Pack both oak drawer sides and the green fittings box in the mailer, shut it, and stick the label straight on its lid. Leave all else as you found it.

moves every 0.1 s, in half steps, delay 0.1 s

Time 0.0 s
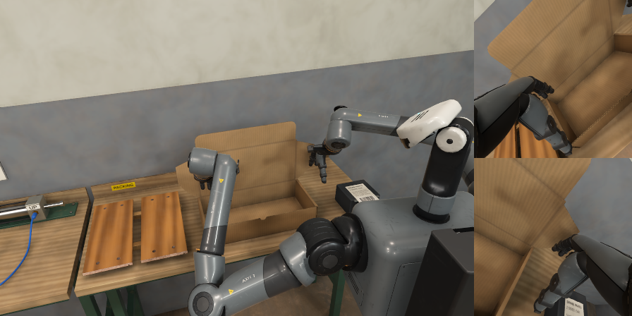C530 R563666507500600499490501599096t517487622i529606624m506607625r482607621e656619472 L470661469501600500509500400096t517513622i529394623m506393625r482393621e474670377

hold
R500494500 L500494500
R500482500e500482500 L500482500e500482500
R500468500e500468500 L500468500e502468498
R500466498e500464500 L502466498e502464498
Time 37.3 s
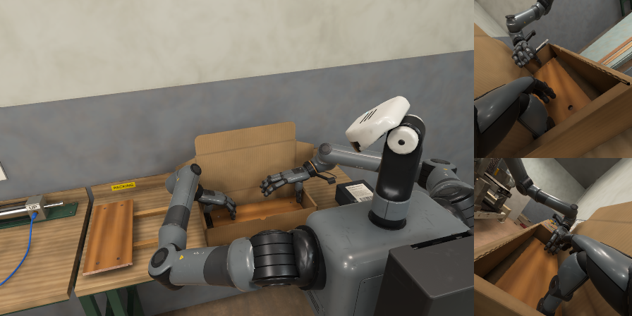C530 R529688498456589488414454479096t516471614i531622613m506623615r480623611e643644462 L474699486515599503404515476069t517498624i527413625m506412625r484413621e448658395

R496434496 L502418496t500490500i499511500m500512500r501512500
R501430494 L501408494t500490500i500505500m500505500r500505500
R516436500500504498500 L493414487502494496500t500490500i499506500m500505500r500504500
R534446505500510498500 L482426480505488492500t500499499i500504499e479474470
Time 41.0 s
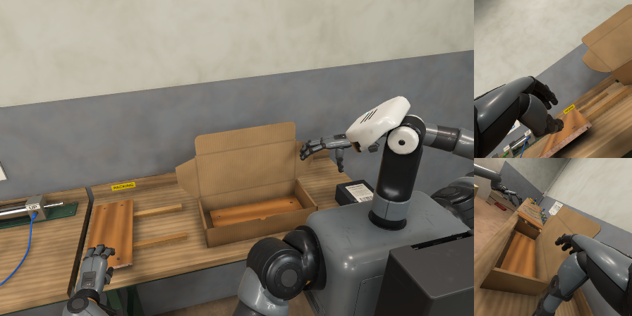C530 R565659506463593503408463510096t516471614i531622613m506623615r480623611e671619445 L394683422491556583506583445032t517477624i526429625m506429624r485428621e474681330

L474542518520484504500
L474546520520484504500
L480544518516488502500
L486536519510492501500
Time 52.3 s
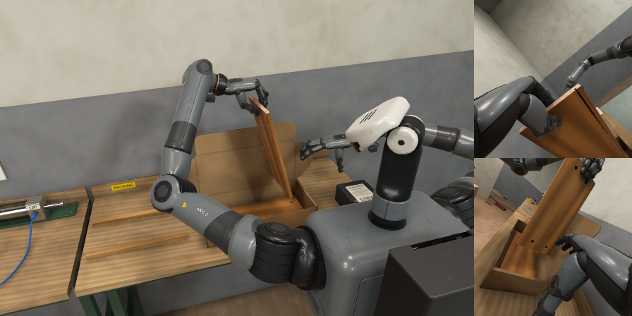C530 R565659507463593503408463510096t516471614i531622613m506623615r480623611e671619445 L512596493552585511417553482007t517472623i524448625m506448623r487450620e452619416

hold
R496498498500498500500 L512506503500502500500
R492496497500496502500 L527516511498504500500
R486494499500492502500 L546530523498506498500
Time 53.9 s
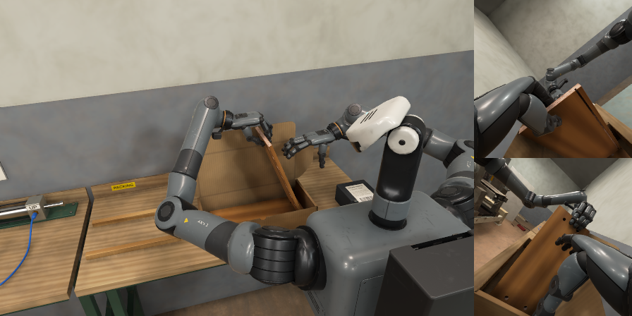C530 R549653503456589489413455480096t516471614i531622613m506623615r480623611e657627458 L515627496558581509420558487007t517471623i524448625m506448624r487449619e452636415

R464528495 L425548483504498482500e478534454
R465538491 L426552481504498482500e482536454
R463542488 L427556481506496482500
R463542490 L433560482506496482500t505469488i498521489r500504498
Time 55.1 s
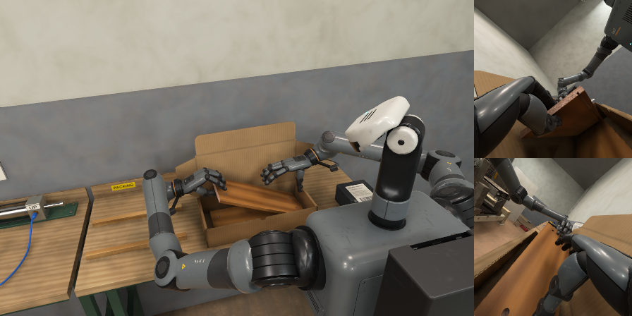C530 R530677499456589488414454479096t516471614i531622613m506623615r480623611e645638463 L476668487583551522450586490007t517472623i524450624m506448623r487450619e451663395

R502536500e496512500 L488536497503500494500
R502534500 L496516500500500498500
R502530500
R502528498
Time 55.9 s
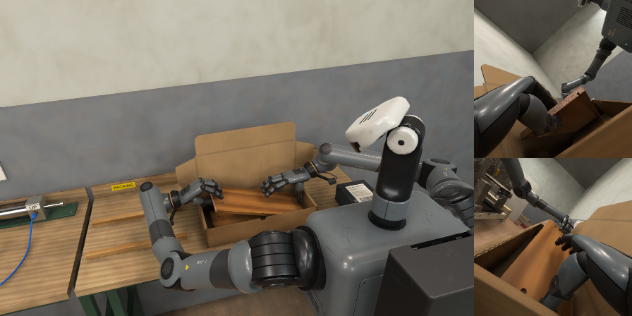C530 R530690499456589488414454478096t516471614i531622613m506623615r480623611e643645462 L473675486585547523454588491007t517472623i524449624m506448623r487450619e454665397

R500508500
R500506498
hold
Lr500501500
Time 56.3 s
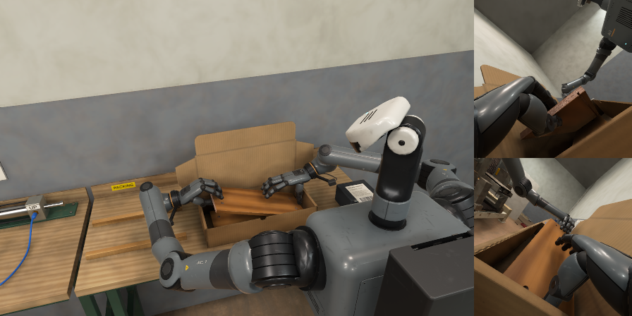C530 R530691499456589488414455478096t516470614i531622613m506623615r480623611e643645462 L473675486585547523454588491007t517472623i524449624m506448623r487450619e454665397

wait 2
Rt501501501
L500500502
L500500504
Rt501500500
hold
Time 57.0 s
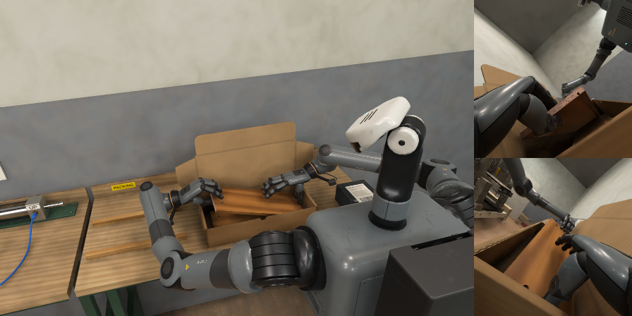C530 R530691499457589488413455478096t517471615i531622613m506623615r480623611e643645462 L473675486585547523454588491007t517472623i524449624m506448623r487450619e454665397

hold
Rt501500500 L500502500t502483495i499511495m500501500r500501500
R500506498 L498502498498500502500t500500499i500501500m500501500r500501500
Rt501501500 L494504497496500502500t500501500i500499500m500499500r500499500
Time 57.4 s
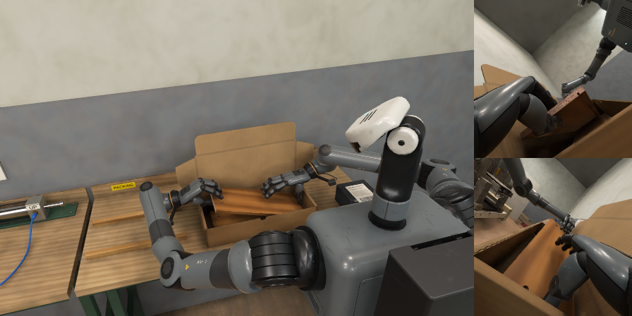C530 R530691499457589488413455478096t517470614i531622613m506623615r480623611e643645462 L473675486585547523454588491007t517472623i524449624m506448623r487450619e454665397

R500508500 L492504497496500504500t500501500i500498500m500498500r500498500
Rt501502501 L492502495496500504500t501500500i500497500m500497500r500497500
R500508498 L492502495495500506500t500500499i500497500m500496500r500496500
L496502498497500508500t500504499i501487500m500488500r499489501
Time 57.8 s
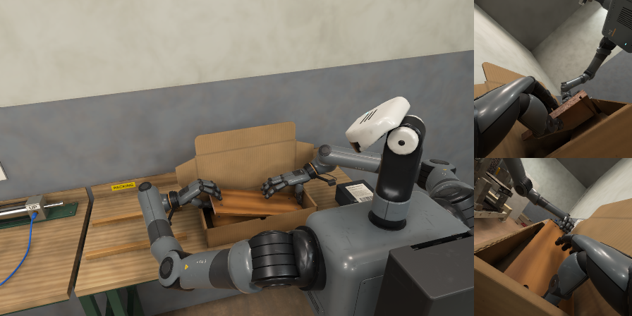C530 R530692499457589488413455478096t517470613i531622613m506623615r480623611e642645462 L472676485584549521452587488015t517477623i524447625m506446623r487448619e453665397

L500500500497500510500t500508499i501485500m500487500r499484501
Rt500502502 L504500502497500512500t500513500i502482500m500484501r498480501
L504498502497498512500t500517500i502479500m500481501r498480501
L504498502497498512500t501520499i502479500m500479501r498479500
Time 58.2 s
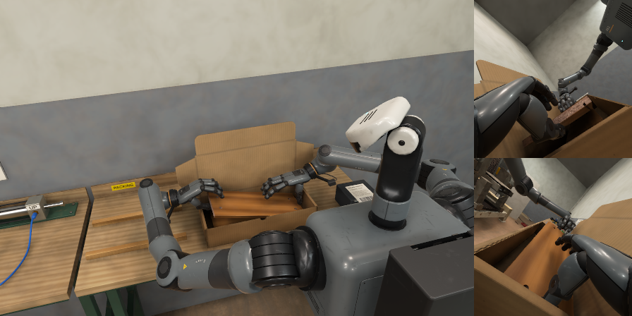C530 R530692499457589488413455478096t517470613i531622613m506623615r480623611e642645462 L471677485581555520446583486039t517488623i525432625m506432624r486432621e452664396

Rt500502501 L504500502497500512500t501521497i502480500m500479500r498481500
L504502502497502512500t501516497r499486500
Rt501501500 L504504502497500512500t500508499
Rt501501500 L500504500497500512500t500503500
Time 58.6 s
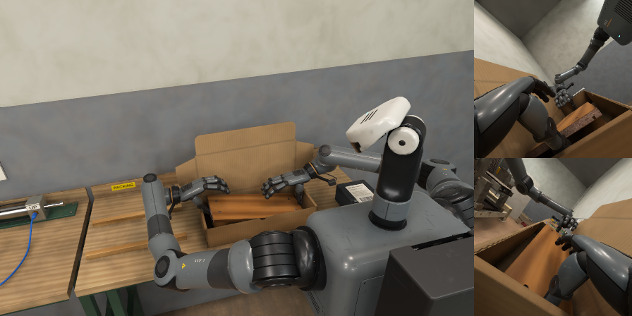C530 R530692499457590489413456478096t517471614i531622613m506623615r480623611e642645462 L473677485575563519439577484091t518513621i528406625m506406624r483406621e451662395

L500504500497500510500t500499501
L502504502497500510500t500495502
Rt501500500 L502504502497500510500t500493502
Rt500499500 L504506502499500510500t500491503
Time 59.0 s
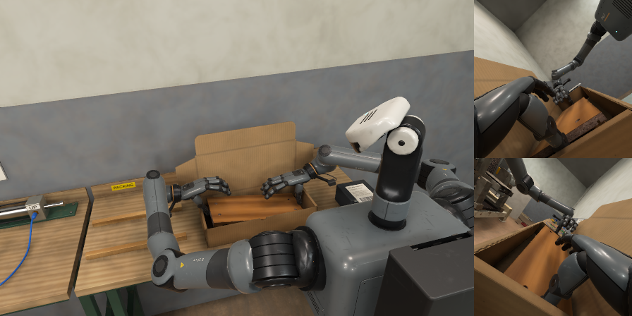C530 R530692499457590489413455478096t517471613i531622613m506623615r480623611e642645462 L473678485570569517433572483094t517516621i528406625m506405624r483405621e450661394

Rt500498499 L504508502499500510500t500491503e492488495
L504510502497500512500t499491502e492488495
L506510503497500514500t499490502
L508514503494500520500t500490502
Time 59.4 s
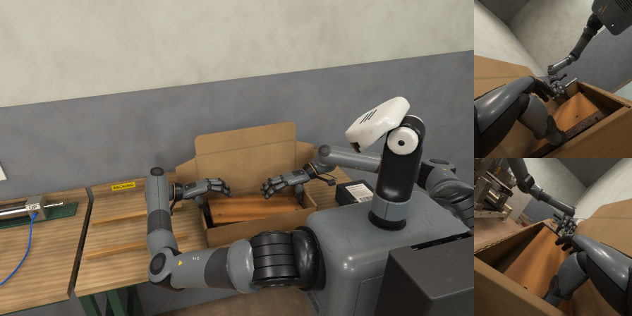C530 R530692499457590488413455478096t516468612i531622613m506623615r480623611e642645462 L473680485564575516427566482088t517510623i528406625m506405624r483405621e448659394

L508518503494500525500t500491501
L508518503494500525500t500493501
L508518503494500524500t500494501
L508518503496500516500
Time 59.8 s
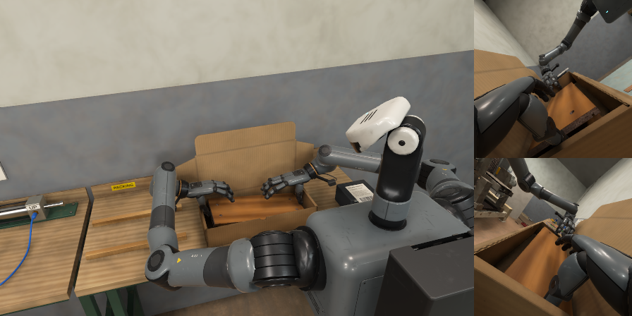C530 R530692499457590488413455478096t516467611i531622613m506623615r480623611e642645462 L474684485551585512417552479083t517505623i528406625m506405624r483405621e447657393

L506516503499500510500
L506516503499500506500
L504516502
Rt501503502 L504516502500500500500
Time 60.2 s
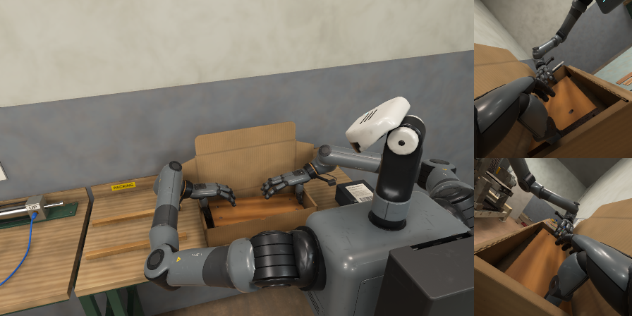C530 R530692499457590489413456478096t516467611i531622613m506623615r480623611e642645462 L475688486542590510412543478084t516506623i528406625m506405624r483405621e447657393

L504516502
L504516500
L502514500
L500516502500500502500t501500500
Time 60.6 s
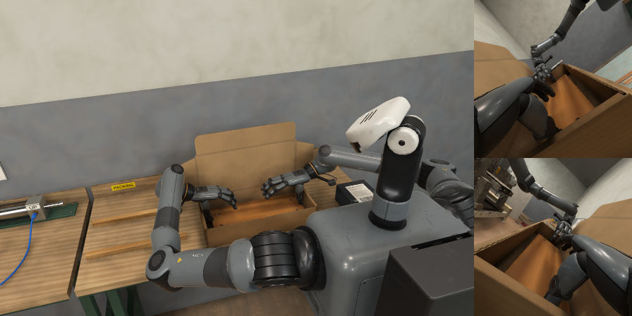C530 R530692499457590489413456478096t516467611i531622613m506623615r480623611e642645462 L475691486542590511412543478079t517501624i528406625m506405624r483405621e447658393

L500516502497500506500t500502499
L500520500497500506500t500503499
L498524500497500506500t500504499
L496528500497500508500t500505499
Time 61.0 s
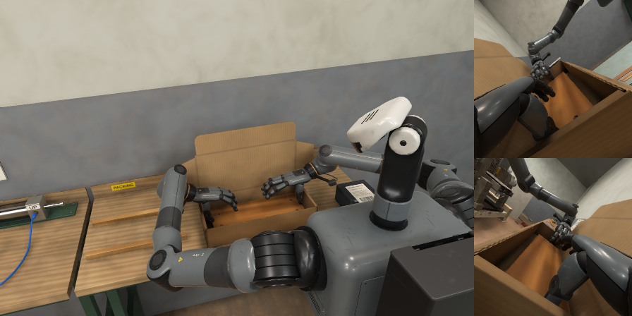C530 R531692499457589489413455478096t516468612i531622613m506623615r480623611e642645462 L476693486538592510411539478078t517500624i528406625m506405624r483405621e448658393

L496530502497500508500
R496506502 L496530500495500508500t500509499
R496502502 L496530500495500510500t500511499
R494492501 L494530499495500510500t500513499e496494498
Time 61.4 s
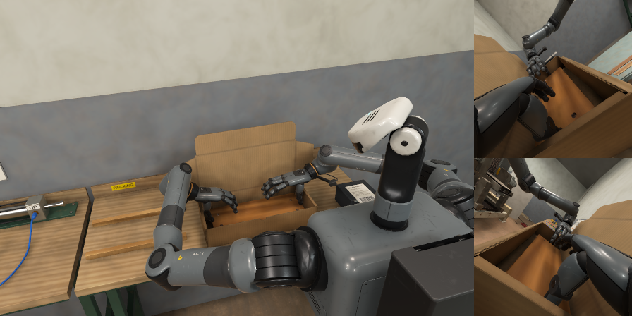C530 R531691498456589489413455478096t516468612i531622613m506623615r480623611e642645462 L475694486529595508407530477074t517496624i528406625m506405624r483405621e447657393

R494480501 L492530499495500510500t500515498
R492478501 L490532499495500510500t500517497
R494482501t500501501e502488502 L498520502497500508500t500506498
R498488500e500490502 L500502500499500510500t500497500
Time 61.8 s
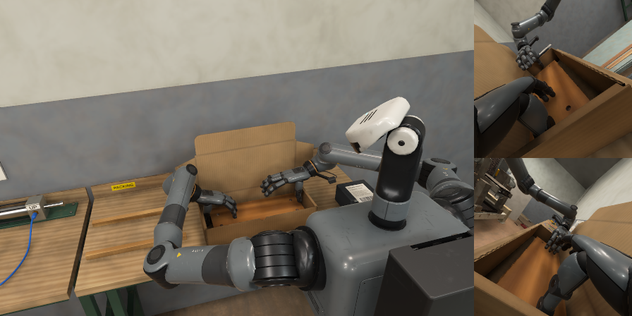C530 R530688498456589488414454478096t517469613i531622613m506623615r480623611e643644462 L474699486521598505405522477086t517508623i528406625m506405624r483405621e446655394

R502494498e500492502 L500500496499500508500t500496500
Re500498500 Lt500496500
hold
Lm500500501
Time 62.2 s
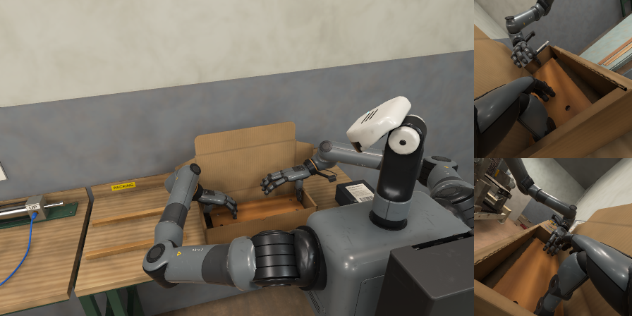C530 R530687498456589488414454478096t517470614i531622613m506623615r480623611e643643463 L474699485516599504404516476082t517504623i528406625m506405624r483405621e446654393

hold
Lt499500500
Rt500502501i500498502m500499500
Rt500507504i499493505m500495503r500497502
Rt500512507i498486509m500490507r501492506
Rt500514507i499492506m500490508r501491507
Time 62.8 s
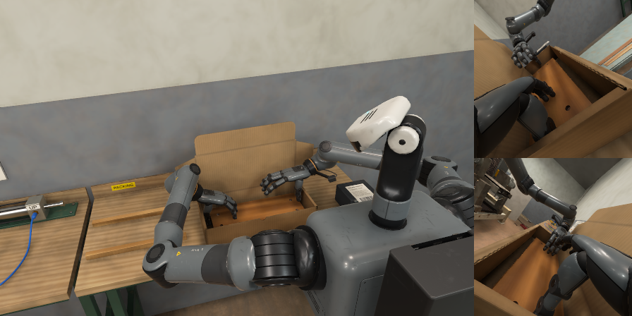C530 R529687498456589488414454478096t517473615i531619616m506621616r480622611e643643463 L474699485516599504404517476080t517502623i528406625m506405625r483405621e446654393

Ri499491505m500489507r501489507
Rr501491505
Lt500501500
Rm500499500
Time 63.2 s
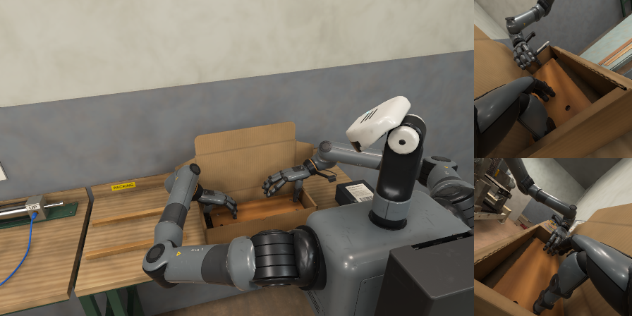C530 R529687498456589488414454478096t517486621i529607623m506608624r482610620e643643463 L474699485516599504404517476080t517502623i528406625m506405625r483405621e446654393

Rt499503501i500497501m500497500r500496500 L500502502t500497500i500503500m500503500r500502500
R498490500t499508502i499492502m500492500r501491500 L500494502498500502500t500490500i499509500m500508500r501508500
R498476500t500511502i499489501m500488500r501488500 L498480500t500487500i499512500m500512500r501511500
R498456498t500511501i499488500m500489500r501488500 L500454498t500488500i499512500m500512500r501511500
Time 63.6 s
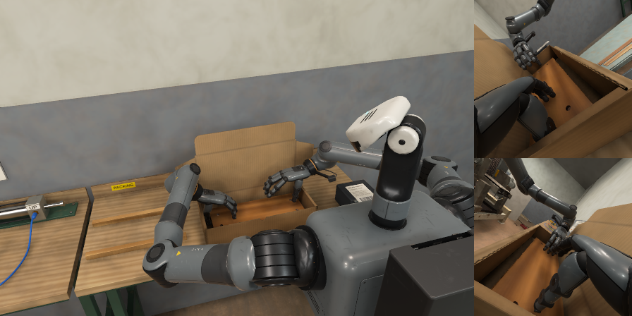C530 R529687498456589488414454478096t517488622i529604624m506605625r482605621e643642463 L474699485516599504404517476077t517500623i528407625m506406625r483406621e446654394

R497440494t500512500i499490500m500489500r501488500 L500432496t500502500i499512500m500512500r501512500
R497430494t500510500i499489500m500488500r501488500 L500414496i499512500m500512500r501512500
R499430494500502500500t500511500i499489500m500488500r501488500e506462505 L501406494500498500500t500497500i500501500m500500499r501507500
R510440497496508500500t500511500i499490500m500488500r501488500e518462498 L491412491498492496500t501482499i500503499m500500499
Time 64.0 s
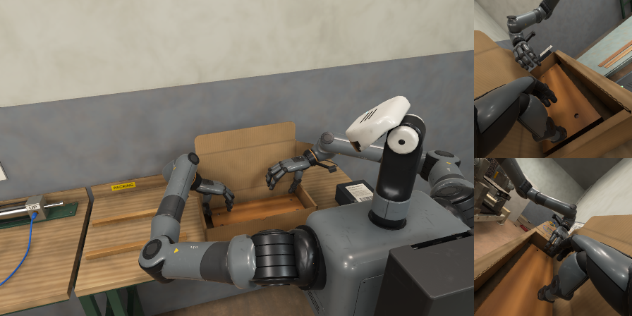C530 R529674498456589488414454478067t517504624i527588625m506588625r484587621e644638463 L474685485515599504404516476053t517494624i526425625m506423625r485423621e444649394

R526454499492514499500t500510500i499489500m500488500r501488500e531468489 L481428488497486492500t500496500i500503500m500505500r500504500
R546468502490522499500t500509500i499489500m500489500r500495500e548472477 L467450485495480489500t500497500m500504501
R560480504486528499500t500509500i499494500m500494500r500495500e562468466 L458468482495472487500t500496500m500504500
R566488504484530498500t500502499i500497499m500498499r500497500 L452478479495468485500t500495500m500503500
